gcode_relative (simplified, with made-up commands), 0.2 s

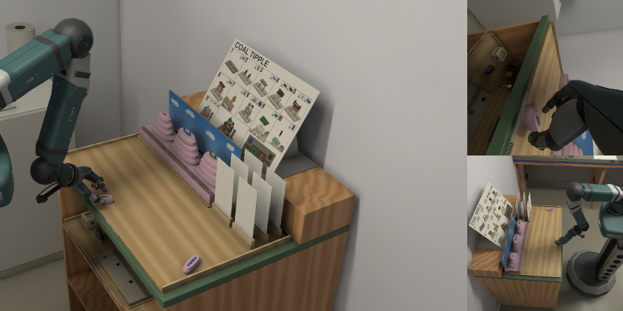R 411 140 36, 62 -26 -74, 42 91 3, 26, tips 15 19 124, 15 75 125, 7 44 74. Camera -8 -1338 1161, 42 73 -54, 89 -46 7

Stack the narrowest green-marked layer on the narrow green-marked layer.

G91 G1 X0.2 Y0.0 Z-10.3 A-0.1 B0.2 C-0.2 S20.2
M100 (thumb) 0.1 1.4 0.0
M100 (index) 0.0 -1.2 0.0
